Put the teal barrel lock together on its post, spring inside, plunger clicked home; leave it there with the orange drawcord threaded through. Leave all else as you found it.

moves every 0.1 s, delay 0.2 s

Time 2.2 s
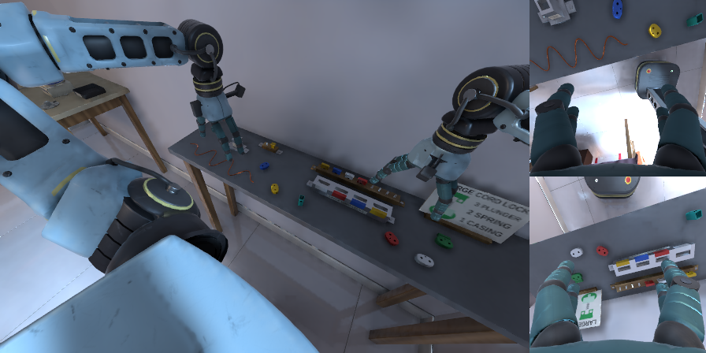C548 R581584314500600500434500575112t519434631i519566631m481566631r481434631e586530238 L471578354500600500566500425112t519566631i519434631m481434631r481566631e413517305 E548548

R500499498 L500499498
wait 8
R500500497t500501500i500499500m500499500r500501500 L500501498t500499500i500501500m500501500r500499500
R504503488500499500500t500512500i500488500m500488500r500512500 L503507493500501497500t500488500i500512500m500512500r500488500
R509506475500497500500 L507514488500502493500
R516511458500495500500t500511500i500489500m500489500r500511500 L515522481499502488500t500489500i500511500m500511500r500489500
R521514444500493500500t500510499i500490499m500490499r500510499 L522527476498503485500t500489500i500511500m500511500r500489500
R524516435500492500500t500511500i500490500m500490500r500510500 L530528474496503482500t500489497i500511499m500511499r500489499
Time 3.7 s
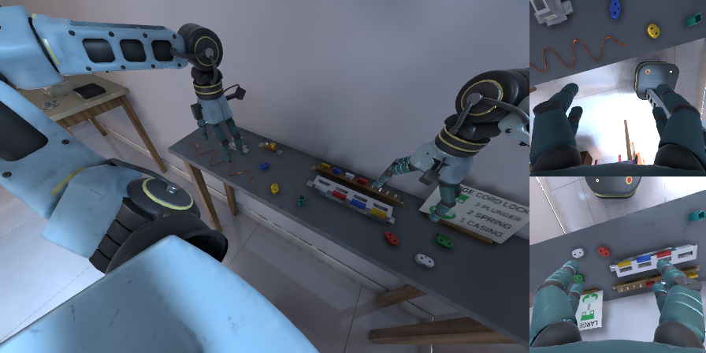C548 R582585312500600500433500575098t519444632i519557632m481557632r481443632e588529235 L472580353503600499565498424098t519557632i519442632m481442632r481558632e412517304 E548548

R525517432500492500500t500511500i500489500m500489500r500511500 L536527474495503482500t500489493i500511495m500511495r500489495
R525518431500492501500t500512500i500489500m500489500r500511500 L542523476494502483500t500486485i500511488m500511488r500489488
R525518432499492501500t500510500i500489500m500489500r500511500 L547519478494501485500t500485483i500517482m500517482r500483482
R526519431499491501500t500505500i500491500m500491500r500509500 L551513482492499489500t500487486i500515484m500515484r500486484
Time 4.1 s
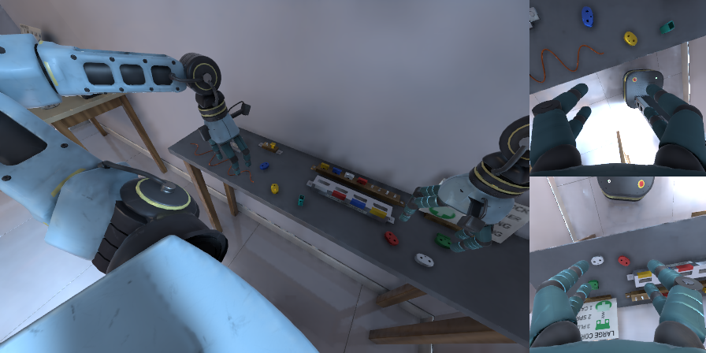C548 R589589294501600501428500569074t519456631i519546631m481546631r481454631e600528218 L481589346520598496561484423072t519543629i519455630m481455630r481545630e409522303 E548548

R526518431499491500500t500503500i500496500m500496500r500504500 L555509485491497495500t500491491i500511488m500511488r500489488
R526519431499491500500t500504499i500496499m500496499r500504499 L557506486491495502500t500491496i500509493m500509493r500491493
R525518432499492500500t500513498i500482497m500482497r500518497 L557506484492493508500t500497498i500508496m500508496r500491496
R524518435499492500500t500505499i500492499m500492499r500508499e498515437 L554505483495491511500t500496499i500503498m500503498r500497498
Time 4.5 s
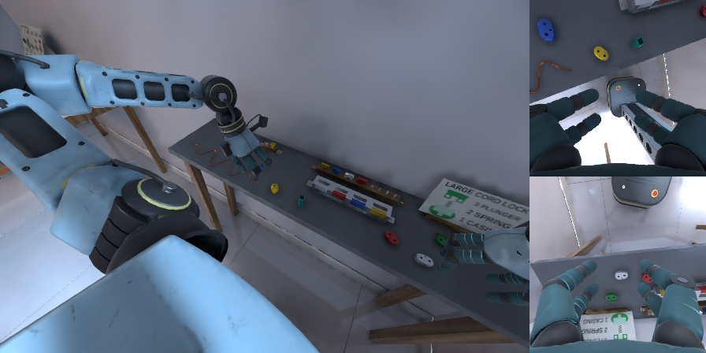C548 R597595272500600501421499562055t519465631i519536631m481536631r481464631e608531196 L497595340532594488558470425039t519527611i519472613m481472613r481529613e411528313 E548548

R522516438499493500500t500497500i500502500m500502500r500498500 L549505482497489513500i500503499m500503499r500497499e565616556
R522516438499493500500t500493501i500508501m500508501r500492501 L548504479501487514500t500498499i500503498m500503498r500497498e582608542
R523516436499492500500 L549504474504487515500t500495497i500509495m500509495r500491495e594575530
R525518433499492500500 L550504467508488516500t500497499i500504498m500504498r500496498e595540523
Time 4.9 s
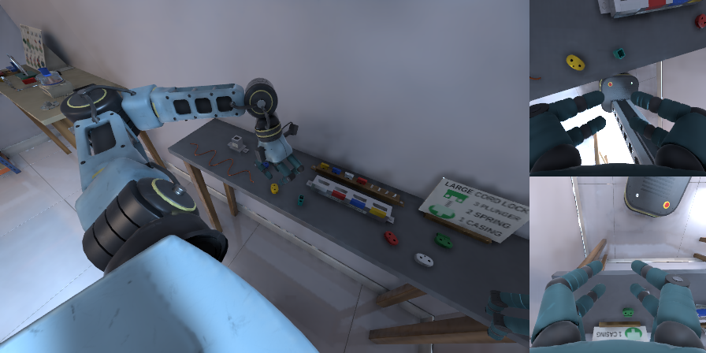C548 R605601251500600501416499555040t519471630i519527630m481527630r481473630e607536175 L514597334523596482567471432028t519521609i519478609m481478609r481522609e426553335 E548548

R526519432499493500500 L547503464511489516500t500495497i500507496m500507496r500493496e587513517
R522518439499493500500 L537503467512490513500t500502502i500497503m500497503r500503503e573497510
R517515451499494500500 L526502474511492509500r500504503e553490506
R510511467498495499500 L515502483508495505500e533490503
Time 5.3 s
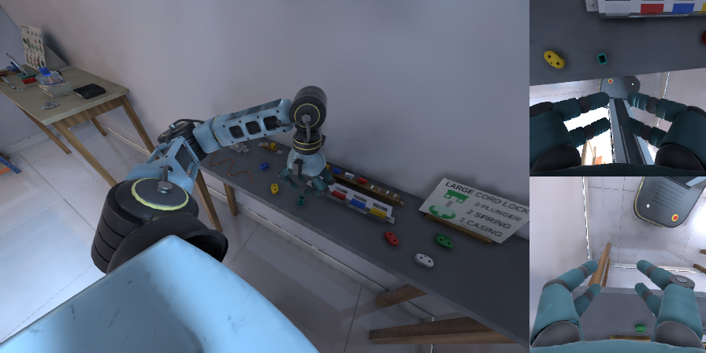C548 R612607231500600502412499547050t519467631i519533631m481533631r481467631e601545154 L529599325508599489580487442017t519517607i519484606m481484606r481516606e454572343 E548548

R505506482498497499500 L507501492504497502500
hold
hold
hold
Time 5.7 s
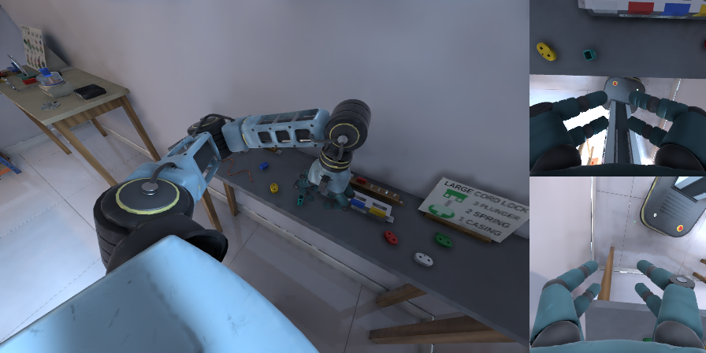C548 R617611218500600501409499542051t519467631i519533631m481533631r481467631e594552145 L536599319500600500585501447023t519520609i519481609m481481609r481520609e469569345 E548548

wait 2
R499499500
L498499500
R498498500 L497499500
hold
L498500499
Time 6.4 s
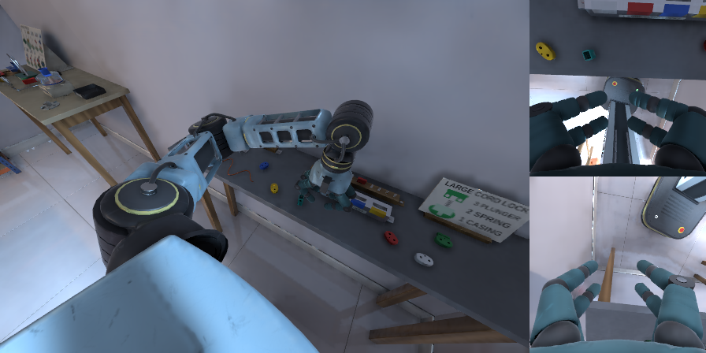C548 R617611218500600500409500542051t519467631i519533631m481533631r481467631e594552145 L536599319500600500585500447023t519520609i519480609m481480609r481520609e469569345 E548548

hold
hold
hold
B501505501
B501513503
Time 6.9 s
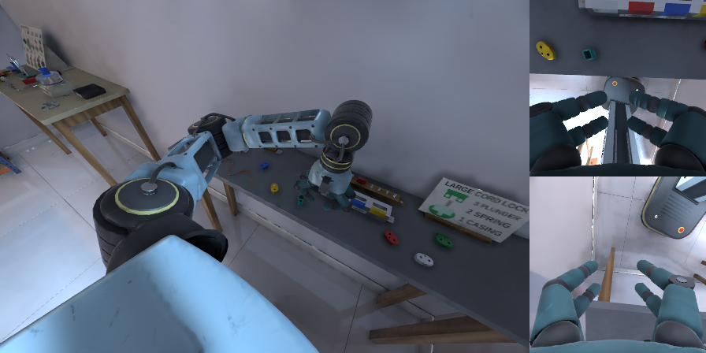C548 R617611218500600500409500542051t519467631i519533631m481533631r481467631e594552145 L536599319500600500585500447023t519520609i519480609m481480609r481520609e469569345 E548548

B502522506
B503530508
B504539511
B505547512
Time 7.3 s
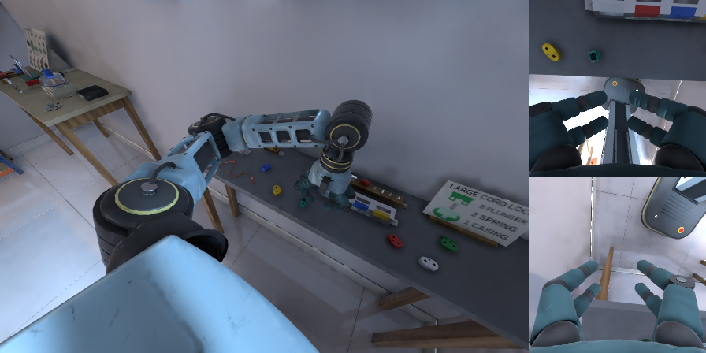C547 R616611218500600500409500542051t519467631i519533631m481533631r481467631e593552146 L535599319500600501585501447023t519520609i519480609m481480609r481520609e467569346 E548548

B505553514
B506559515
B506564517
B506568518
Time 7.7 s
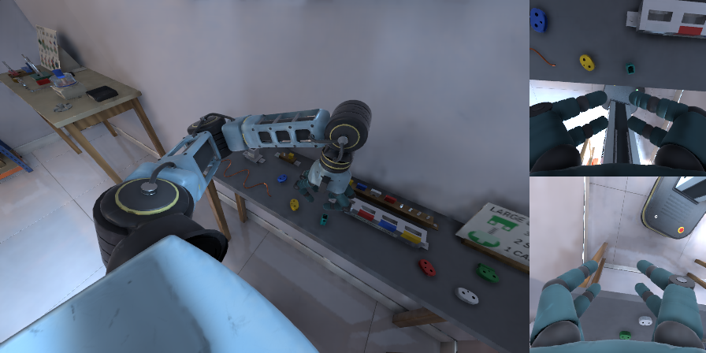C548 R616611218500600500409500542051t519467631i519533631m481533631r481467631e594552145 L536599319500600500585500447023t519520609i519480609m481480609r481520609e468569345 E548548

B506571519
B506574520
B507575520
B507574520
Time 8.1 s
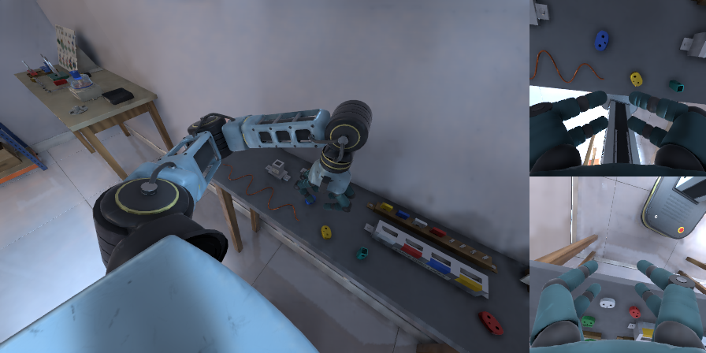C548 R616611218500600500409500542051t519467631i519533631m481533631r481467631e594552145 L536599319500600500585500447023t519520609i519480609m481480609r481520609e468569345 E548548

B507573519
B506571519
L499499499 B506568518
B506563517
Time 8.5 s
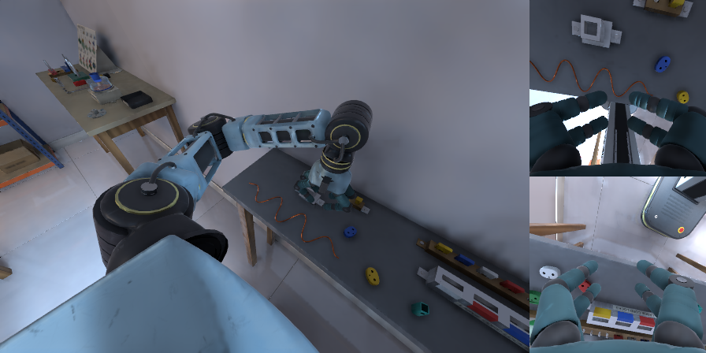C548 R617611218500600500409500542051t519467631i519533631m481533631r481467631e594552144 L536599319500600500585500447023t519520609i519480609m481480609r481520609e469569344 E548548

B506558515
B505551514
B504545512
B504537510
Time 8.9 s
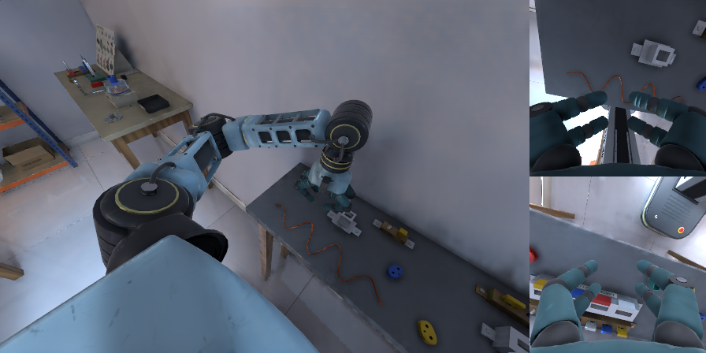C548 R617610218500600500409500542051t519467631i519533631m481533631r481467631e595552144 L536599319500600500585500447023t519520609i519480609m481480609r481520609e469569344 E548548

B503529507
B502520505
B501512503
hold
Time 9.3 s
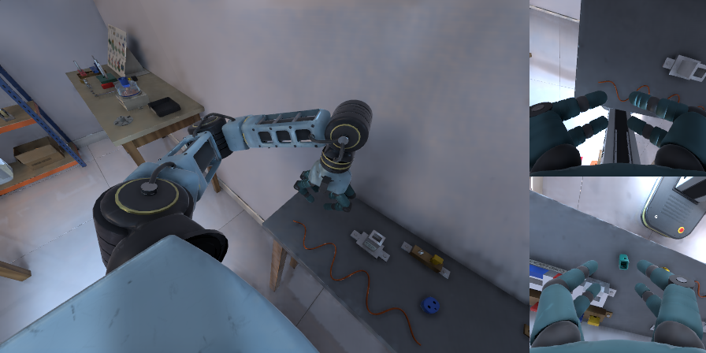C548 R617610217500600500409500542051t519467631i519533631m481533631r481467631e595552144 L536599319500600500585500447023t519520609i519480609m481480609r481520609e469569344 E548548

hold
hold
hold
hold
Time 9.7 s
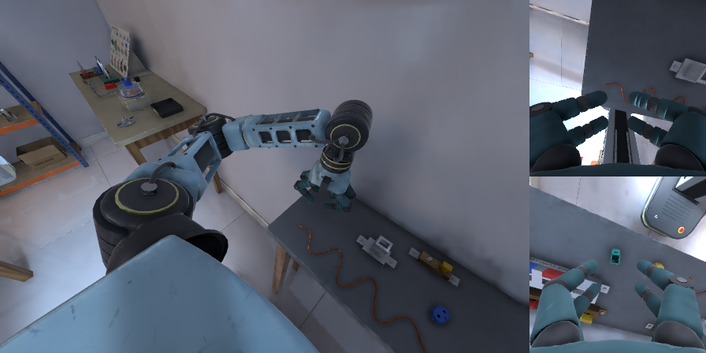C548 R617611218500600500409500542051t519467631i519533631m481533631r481467631e594552144 L536599319500600500585500447023t519520609i519480609m481480609r481520609e469569345 E548548

hold
E494501
E474505
E442510
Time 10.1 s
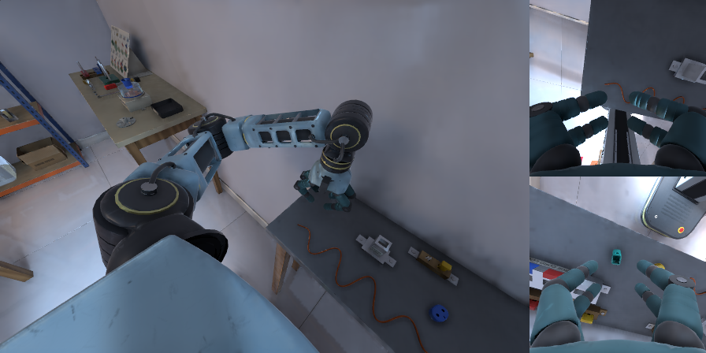C548 R617611218500600500409500542051t519467631i519533631m481533631r481467631e594552144 L536599319500600500585500447023t519520609i519480609m481480609r481520609e469569345 E548548

E407516
E378521
E360525
E356525
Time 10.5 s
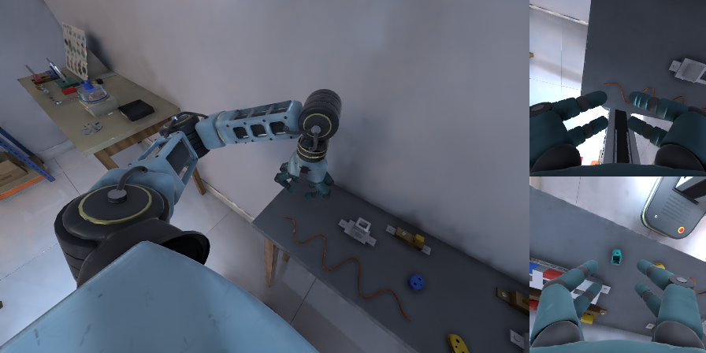C549 R617610239500600500403500525051t519467631i519533631m481533631r481467631e608551163 L519599324500600500593500463023t519520609i519480609m481480609r481520609e449569338 E538550

E366523
E391519
E426513
hold
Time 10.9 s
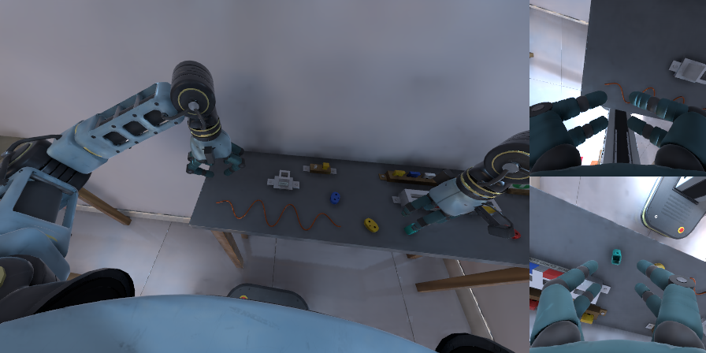C555 R594608303500600500405500468051t519467631i519533631m481533631r481467631e628549235 L466597321500600500598500520023t519520609i519480609m481480609r481520609e399567294 E505555

hold
hold
hold
hold
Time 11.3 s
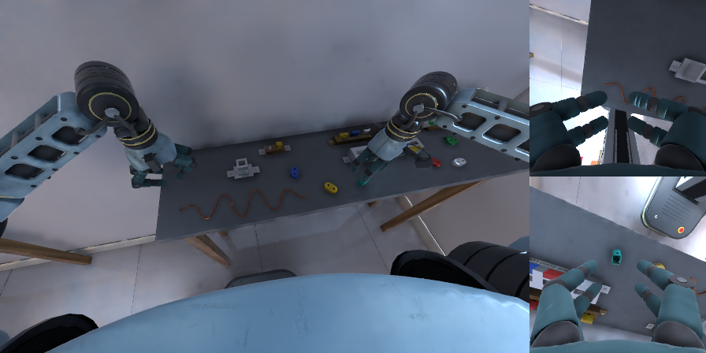C558 R573607325500600500416500445051t519467631i519533631m481533631r481467631e623548267 L445596310500600500590500544023t519520609i519480609m481480609r481520609e387566267 E490558

hold
R500500499500501500500t500501500i500499500m500499500r500501500
R500506502500507500500t500505500i500495500m500495500r500505500
R500513506500512500500
R499519507500513500500t500505500i500495500m500495500r500505500
R499522505500510500500t500505500i500495500m500495500r500505500
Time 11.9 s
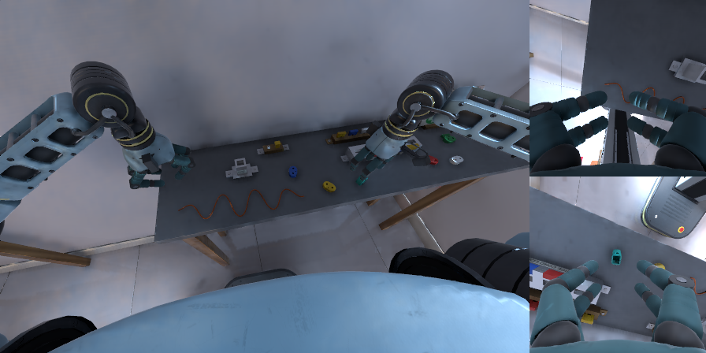C558 R573608326500600500416500446048t519468631i519532631m481532631r481468631e623548268 L444596310500600500590500545023t519520609i519480609m481480609r481520609e387566267 E490558

R499523502t500505500i500495500m500495500r500505500
R500521500t500505500i500495500m500495500r500505500
R500515499t500505500i500495500m500495500r500505500
Rt500505500i500495500m500495500r500505500
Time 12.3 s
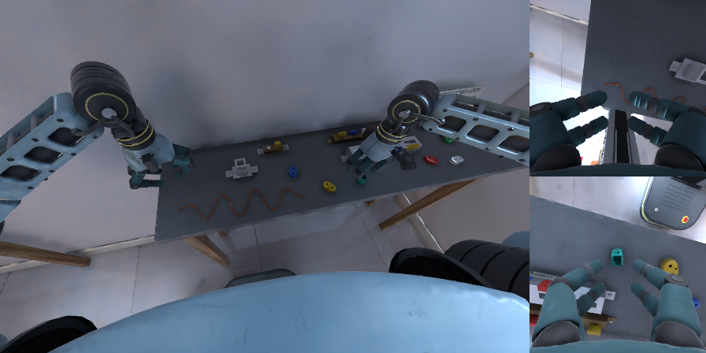C558 R573615328500600499410500457036t519474631i519526631m481526631r481474631e622548271 L444596310500600500590500545023t519520609i519480609m481480609r481520609e387566266 E490558

Rt500505500i500495500m500495500r500505500
Rt500505500i500495500m500495500r500505500
Rt500505500i500495500m500495500r500505500
Rt500505500i500495500m500495500r500505500
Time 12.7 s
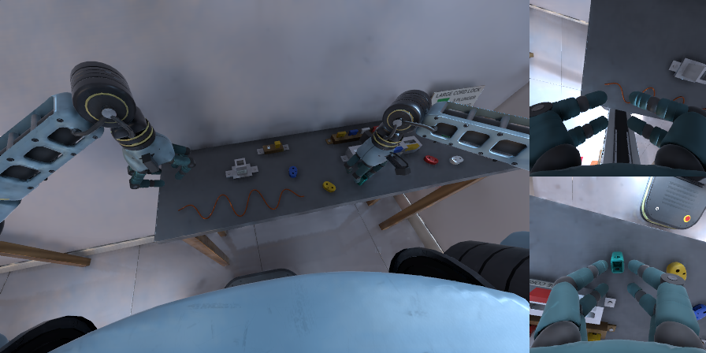C558 R573619328500600500410500457024t519480631i519521631m481521631r481479631e622548271 L444596310500600500590500545023t519520609i519480609m481480609r481520609e387566266 E490558

Rt500505500i500495500m500495500r500505500
Rt500502500i500495500m500495500r500505500
Rt500499500i500500499m500495500r500505500
Rm500495500r500505500
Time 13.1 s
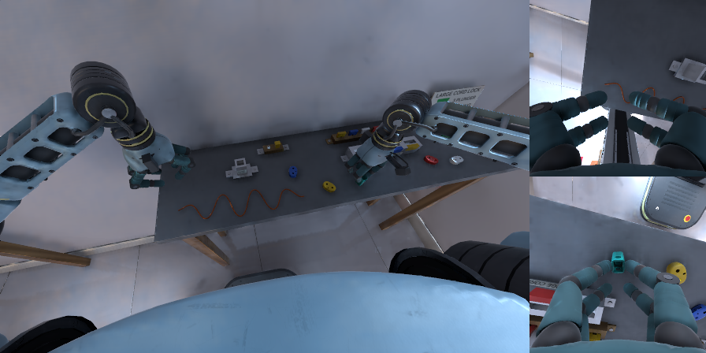C558 R573619328500600500410500457015t519486631i519516631m481515631r481485631e622548271 L444596310500600500590500545023t519520609i519480609m481480609r481520609e387566266 E490558

Ri500500499m500495500r500505500
Rm500495500r500505500
Ri500501500m500495500r500505500
Rt500503499i500497499m500497499r500503499
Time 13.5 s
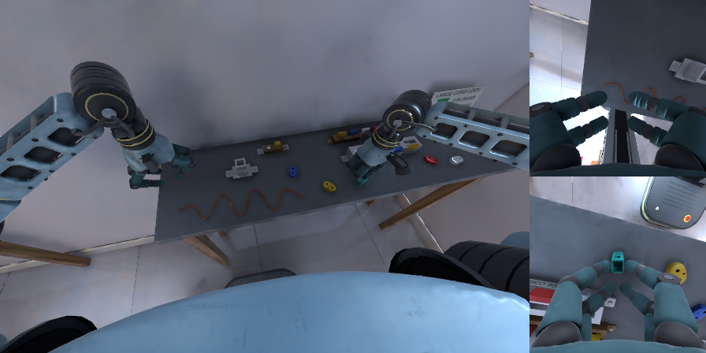C558 R573619328500600500410500457016t519484631i519517631m481510631r481490631e622548271 L444596310500600500590500545023t519520609i519480609m481480609r481520609e387566266 E490558

Rt500508497i500489496m500490495r500510495
Rt500513495i500482493m500484491r500516491
Rt500513495i500481492m500482490r500518490
hold
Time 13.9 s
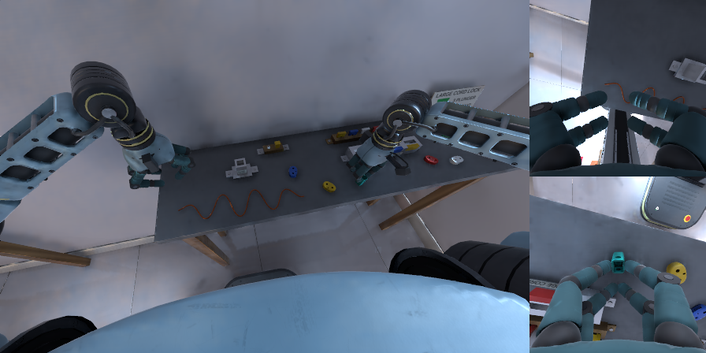C558 R573619328500600500410500457014t519486631i519516630m481506631r481494631e622548271 L444596310500600500590500545023t519520609i519480609m481480609r481520609e387566266 E490558

Ri500481492
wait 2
R499490499500497500500
R498479498500493500500
R494466498501487500500
R486460498500482500500
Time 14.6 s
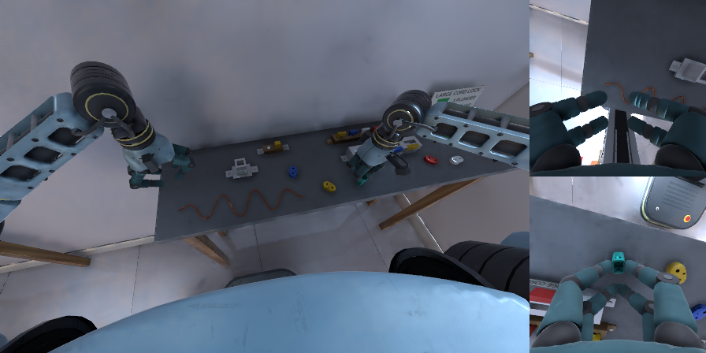C558 R573618328500600500410500457012t519487630i519515630m481505630r481495630e622548271 L444596310500600500590500545023t519520609i519480609m481480609r481520609e387566266 E490558

R469465500500479500500
R451474502500478500500
R436484503500477500500
R430490504500477500500
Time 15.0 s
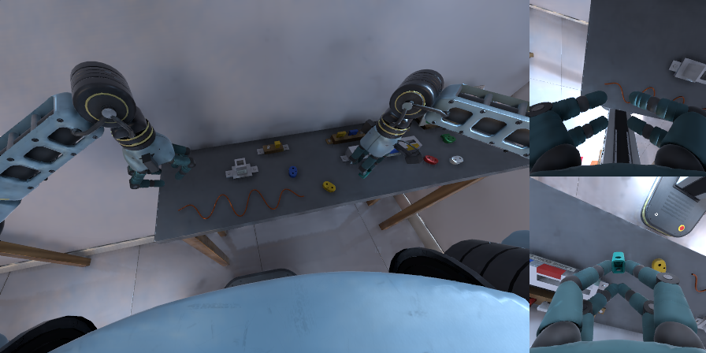C558 R569607328500600500419500442012t519487630i519515630m481505630r481495630e621546273 L444596310500600500590500545023t519520609i519480609m481480609r481520609e387566267 E490558

R428493503500476500500
R428494503500476500500
R427494502500476501500
R427494502500477501500e445485543
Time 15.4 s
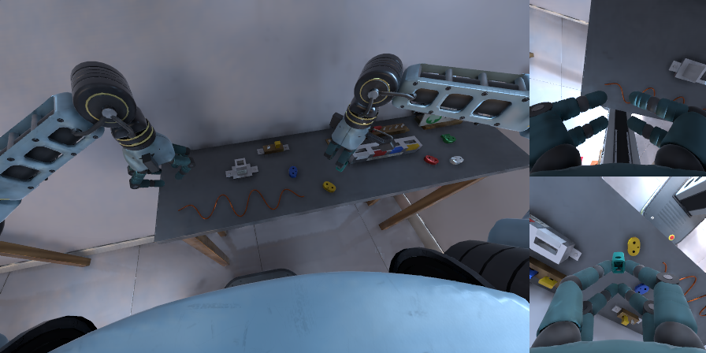C558 R548603330501600500436501423012t519487630i519515630m481505630r481495630e612539288 L444596310500600500590500545023t519520609i519480609m481480609r481520609e387566266 E490558

R427494502500477501500e442487538
R427494503500476501500e440489533
R428494503500476501500e437494529
R428494503500476501500e436497524
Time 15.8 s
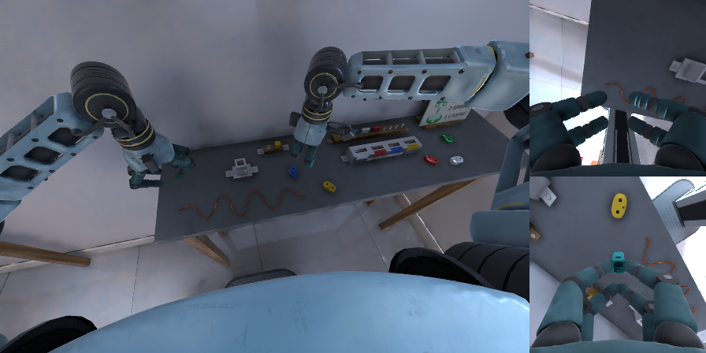C558 R525601331501600500458500409012t519487630i519515630m481505630r481495630e595534303 L444596310500600500590500545023t519520609i519480609m481480609r481520609e387566266 E490558

R428494502500476502500e435500519
R428495502501476502500
R430498502501476501500
R435502502501477501500
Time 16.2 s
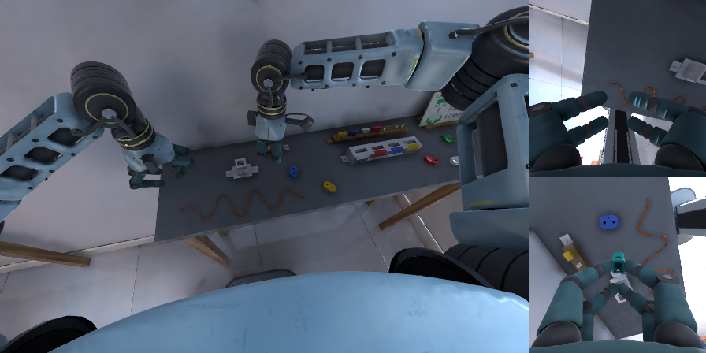C558 R502599332501600499484500401012t519487630i519515630m481505630r481495630e574532312 L444596310500600500590500545023t519520609i519480609m481480609r481520609e387566266 E490558

R452510501500480501500
R471515500501484502500
R489514500501489501500
R497509500501494501500
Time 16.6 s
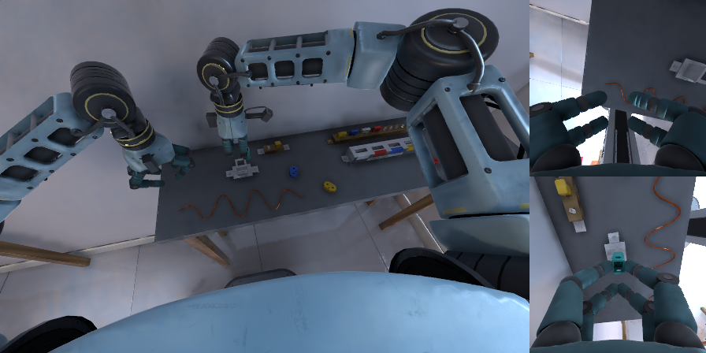C558 R481599333501600499510499400012t519487630i519515630m481505630r481495630e554534314 L444596310500600500590500545023t519520609i519480609m481480609r481520609e387566266 E490558

R501504500
hold
hold
hold
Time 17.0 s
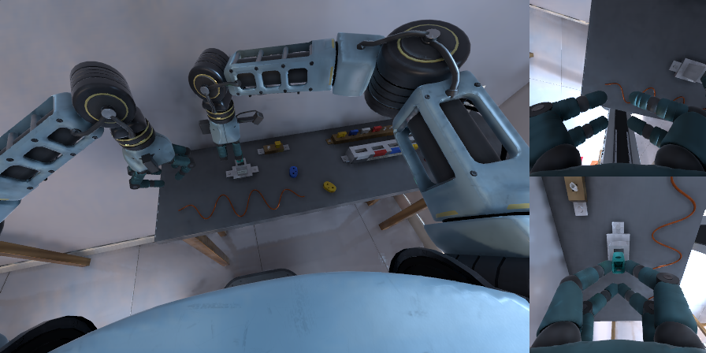C558 R478603333500600500520500402012t519487630i519515630m481505630r481495630e551536314 L444596310500600500590500545023t519520609i519480609m481480609r481520609e387566266 E490558

hold
hold
hold
R502500499
hold
hold
R502499499
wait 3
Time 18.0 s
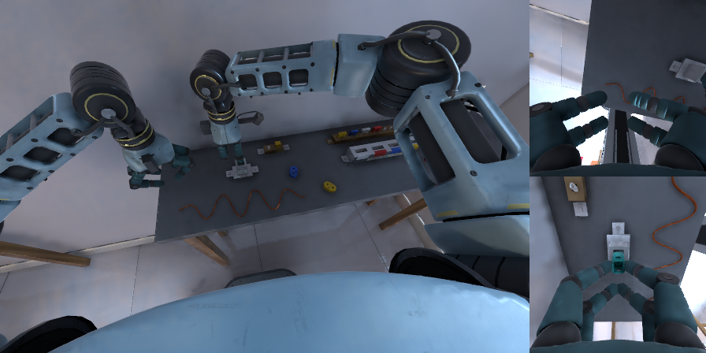C558 R478603333500600500520500402012t519487630i519515630m481505630r481495630e552536314 L444596310500600500590500545023t519520609i519480609m481480609r481520609e387566266 E490558

R501501499
R501503499
R501506499
R501507499
R501507499
R501507499
